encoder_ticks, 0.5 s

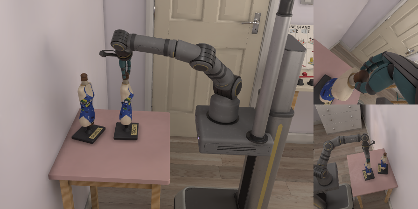R joints 125 -45 107 68 6 93 87, 504 10 1041, 0 0 -100, -13 -99 0, 27, tips 12 19 104, 20 58 105, 5 58 106. Torso joints 484. Base. Camera 343 1286 1627, 1 -87 -50, -100 -3 3
3472,1533,3262,2826,2117,3105,3035,27,12,19,104,20,58,105,5,58,106,484,0,0,2048

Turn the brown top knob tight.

3147,1903,3169,3181,1884,2632,2605,34,12,17,104,20,62,105,6,63,105,484,0,0,2048
